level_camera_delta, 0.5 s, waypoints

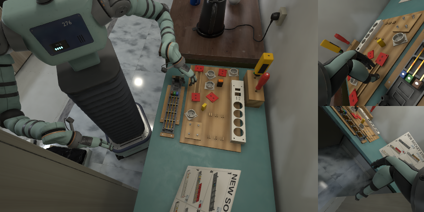R -322 710 225, 0 100 0, 99 0 -10, 81, tips 13 -10 103, 18 89 104, 3 90 105. L 80 736 566, 0 100 -2, -90 1 43, 23, tips 13 -22 104, 18 -57 106, 4 -59 105. Base. Camera 819, -8 86 50, 100 9 0

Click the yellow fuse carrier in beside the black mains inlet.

R500500500500500500500t500500500 L575502380502544499501t500502501i500499500m500501500 B500500500
